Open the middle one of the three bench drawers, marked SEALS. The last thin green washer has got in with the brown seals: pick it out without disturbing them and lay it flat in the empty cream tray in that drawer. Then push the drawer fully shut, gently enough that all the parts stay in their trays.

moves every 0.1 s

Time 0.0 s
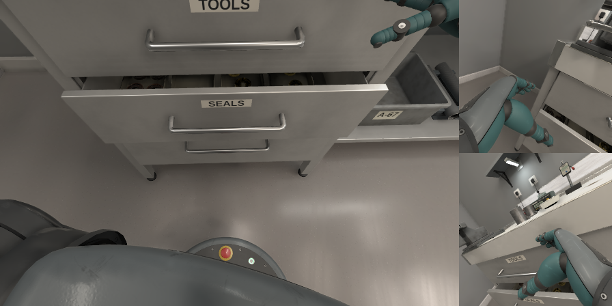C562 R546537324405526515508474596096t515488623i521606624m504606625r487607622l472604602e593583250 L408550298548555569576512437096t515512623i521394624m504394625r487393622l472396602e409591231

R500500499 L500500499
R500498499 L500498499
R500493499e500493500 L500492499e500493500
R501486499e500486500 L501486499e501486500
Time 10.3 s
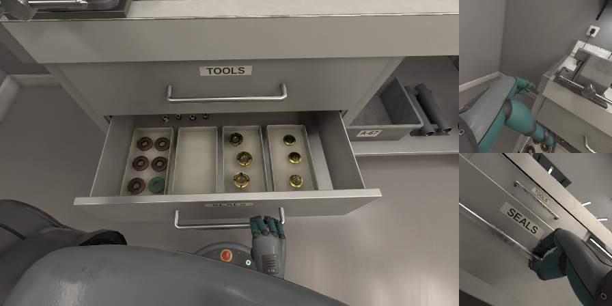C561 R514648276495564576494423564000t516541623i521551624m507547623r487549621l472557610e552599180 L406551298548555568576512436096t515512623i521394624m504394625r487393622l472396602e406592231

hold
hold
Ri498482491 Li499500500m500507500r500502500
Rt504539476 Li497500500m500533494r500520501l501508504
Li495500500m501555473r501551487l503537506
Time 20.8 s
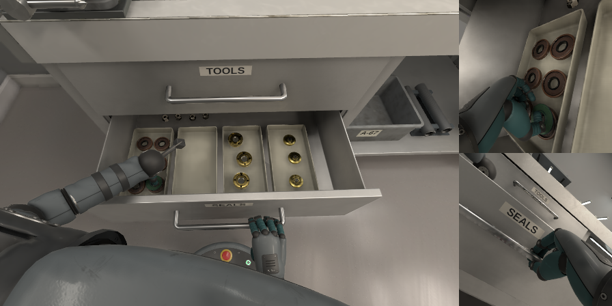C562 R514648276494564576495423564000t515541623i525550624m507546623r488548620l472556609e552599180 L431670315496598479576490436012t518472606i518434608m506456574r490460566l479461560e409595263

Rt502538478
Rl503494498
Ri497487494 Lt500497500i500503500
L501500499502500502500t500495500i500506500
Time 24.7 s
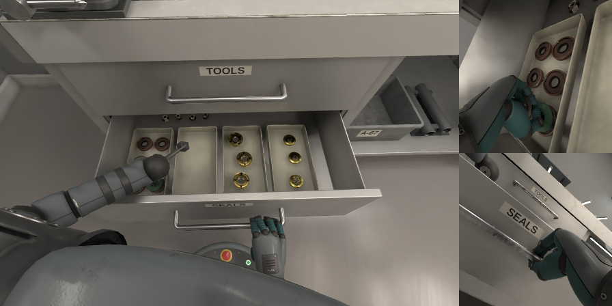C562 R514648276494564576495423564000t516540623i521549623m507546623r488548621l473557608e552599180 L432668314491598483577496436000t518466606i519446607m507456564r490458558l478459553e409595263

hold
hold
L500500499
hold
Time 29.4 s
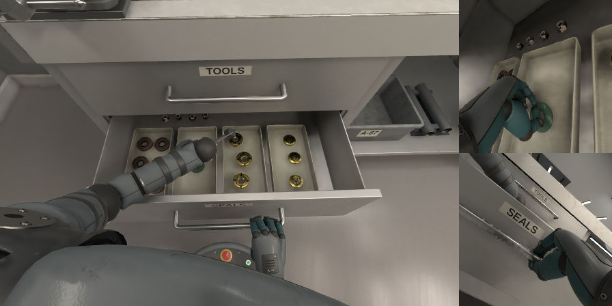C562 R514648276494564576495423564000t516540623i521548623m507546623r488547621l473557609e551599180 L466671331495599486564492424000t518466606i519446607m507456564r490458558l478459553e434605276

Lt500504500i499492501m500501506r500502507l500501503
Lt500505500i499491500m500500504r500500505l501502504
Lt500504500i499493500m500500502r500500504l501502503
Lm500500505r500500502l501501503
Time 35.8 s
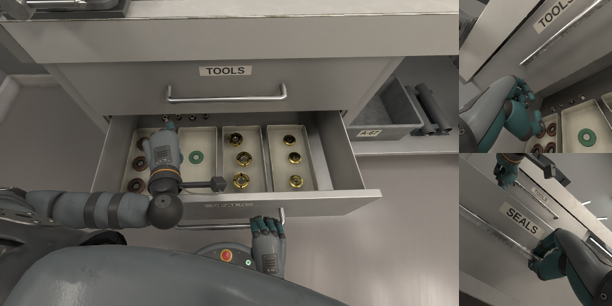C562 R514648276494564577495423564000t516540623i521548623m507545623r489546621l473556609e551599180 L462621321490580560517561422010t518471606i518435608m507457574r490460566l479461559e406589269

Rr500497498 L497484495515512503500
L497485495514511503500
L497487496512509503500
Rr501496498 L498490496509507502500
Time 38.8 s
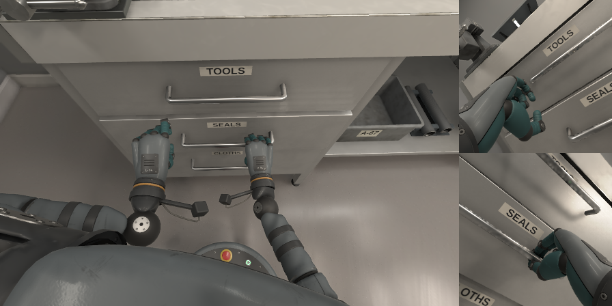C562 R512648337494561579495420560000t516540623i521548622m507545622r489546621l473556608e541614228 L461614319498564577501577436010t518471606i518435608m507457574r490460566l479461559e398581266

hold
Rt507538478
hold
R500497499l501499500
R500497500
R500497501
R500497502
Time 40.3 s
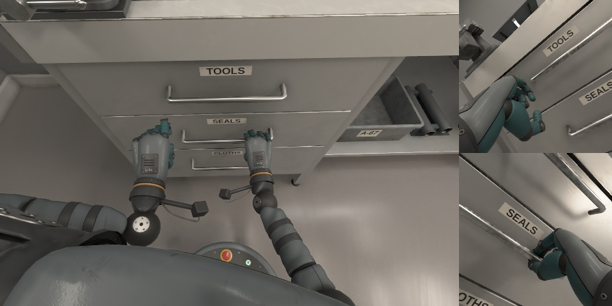C562 R512648340494560579495420560000t516540623i521547622m507545622r489545620l473556608e540613231 L461613319498564577501577436010t518471606i518435608m507457574r490460566l479461559e398580266

R500497504
R500497504l500499500e503499507
R501497505r500498499e504499507
R500499499e499500500
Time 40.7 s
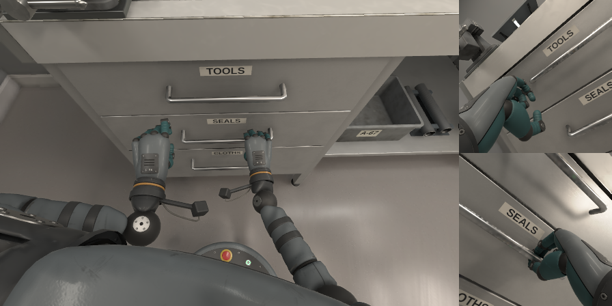C562 R512648341494560580495420560000t516540623i521547622m507545622r488544620l473555608e542613233 L461614320498564577501577436010t518471606i518435608m507457574r490460566l479461559e398581267

R501498499t507539477i499485492e496500498
Rt508538478i498483490r501496498l501499500
Ri499484491l500499500
hold
Rr501496498
R500499499500500500500t507538478
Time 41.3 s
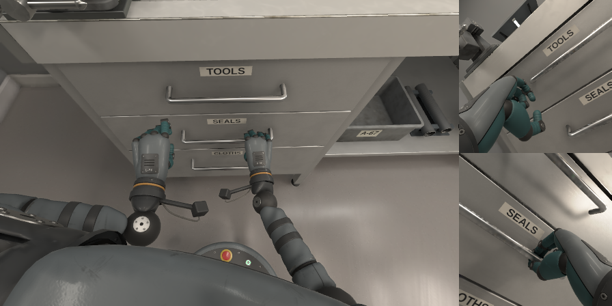C562 R512648341494560580495420560000t516540623i520548623m507545622r489543619l473555609e541613232 L461614319498564577501577436010t518471606i518435608m507457574r490460566l479461559e398581266

Rl500498500
hold
Rr500497497
Rt507536480l501498499
R501499499t503519492i500492496m499497498r500498499l500499500
Rt500499500i500501500m500501500r501500501l500501500
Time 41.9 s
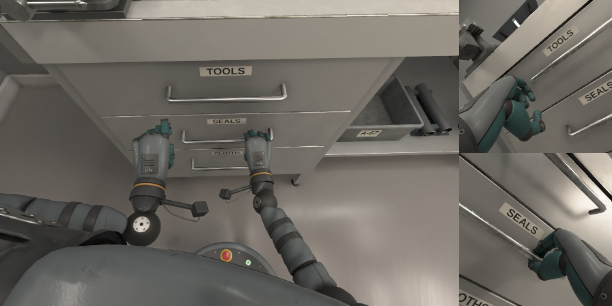C562 R512648341494560580495420560000t516540623i521548623m507545622r489543619l472554609e541613232 L461614319498564577501577436010t518471606i518435608m507457574r490460566l479461559e398581266

Rt500498500i500502500m500502500r500501501
Rt500498499i500503500m500503500r500502500l500502500
Rt500499499i500503500r500503500l500503500
Rt500498500i500505501m501506501r500505500l500505500
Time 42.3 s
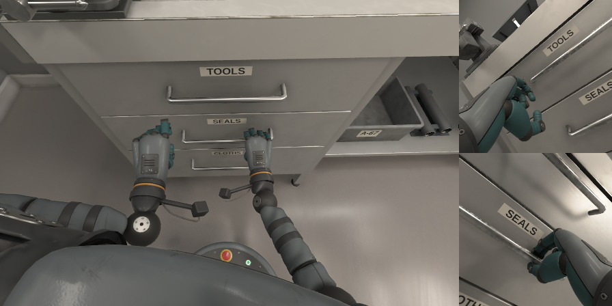C562 R516648343494560580495420560000t516535623i521552623m507548622r489546619l473557609e545614234 L465614322498564577501577436010t518471606i518435608m507457574r490460566l479461559e402581269

Rt499492501i500512502m501511502r500514501l500507500
Rt499486501i500518503m501519503r499523502l500512500
Rt499487501i500517502m499517502l500511501
Rm497514501r499512501l500511500
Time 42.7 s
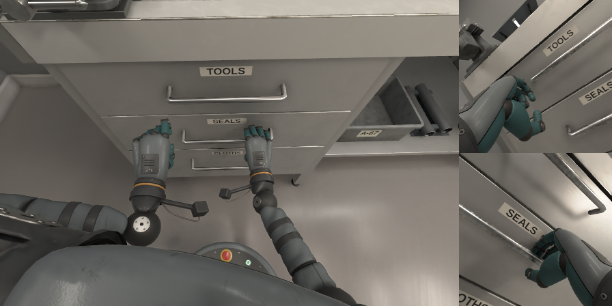C562 R516648343494560580495420560032t515522624i521571626m507568625r488568621l473570610e545614234 L465614322498564577501577436010t518471606i518435608m507457574r490460566l479461559e402581269

Ri500505500m498508501r499507500l500507500
R500500499m498504501
Rm499502500
hold
Ri500499500
hold
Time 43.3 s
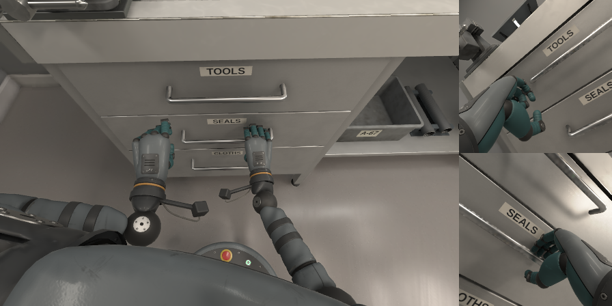C562 R512648341494560580495420560039t515520625i521574626m504574625r487574621l473576609e541613232 L461614319498564577501577436010t518471606i518435608m507457574r490460566l479461559e399581266

R501498499
R501497499
R501497498m500499500
R501497498
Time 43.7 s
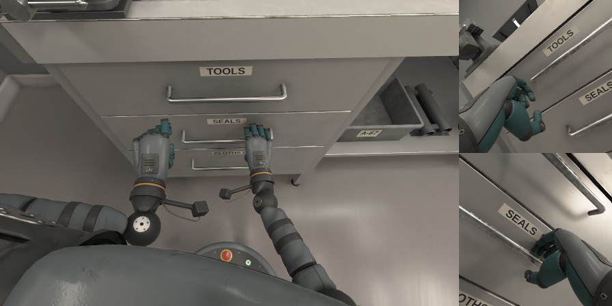C562 R512647340494560580495420560038t515520625i521573626m504573625r487574621l473576609e541613231 L461614319498564577501577436010t518471606i518435608m507457574r490460566l479461559e399581266

R501494494
R502491489
R502488484
R501485480
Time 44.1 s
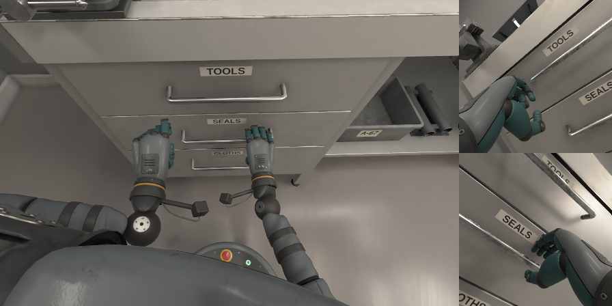C562 R513643335494560579495420560038t515520625i521573626m504573625r487574621l473576609e541614225 L461614319498564577501577436010t518471606i518435608m507457574r490460566l479461559e399581266

R502481474
R503477469
R503477469
R502480474
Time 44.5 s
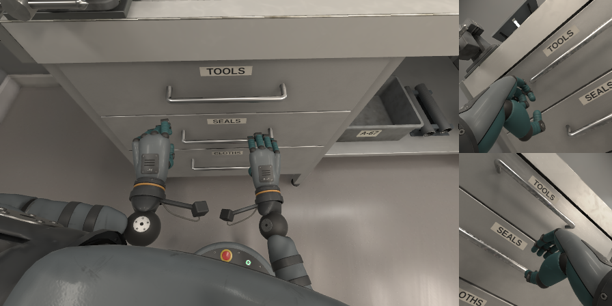C562 R518634325494560579495420560038t515520625i521573626m504573625r487574621l473576609e541613212 L465614322498564577501577436010t518471606i518435608m507457574r490460566l479461559e402581269

R502487484
R501495494
hold
hold
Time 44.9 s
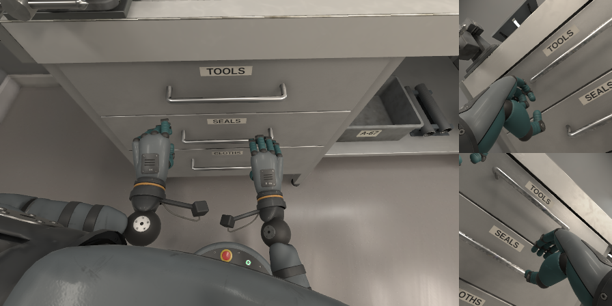C562 R518632323494560580495420560038t515520625i521573626m504573625r487574621l473576609e539612207 L465614322498564577501577436010t518471606i518435608m507457574r490460566l479461559e402581269

hold
hold
hold
hold
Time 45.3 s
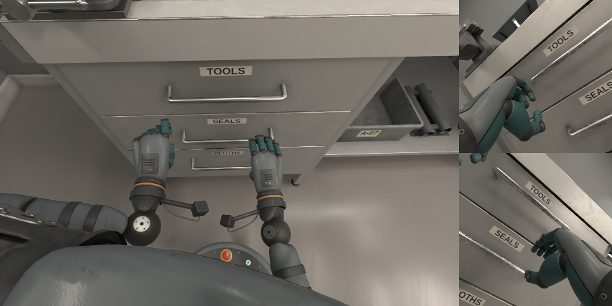C562 R518632323494560580495420560038t515520625i521573626m504573625r487574621l473576609e540612207 L465614322498564577501577436010t518471606i518435608m507457574r490460566l479461559e402581269

hold
hold
hold
hold
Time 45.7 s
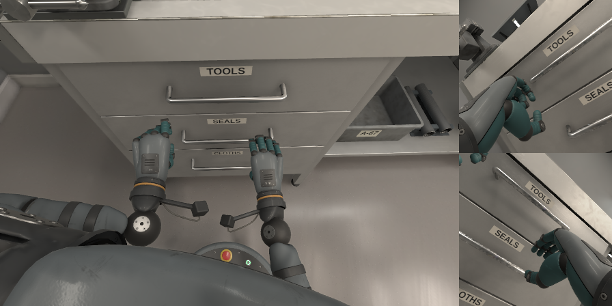C562 R518632323494560580495420560038t515520625i521573626m504573625r487574621l473576609e540612207 L465614322498564577501577436010t518471606i518435608m507457574r490460566l479461559e402581269

done
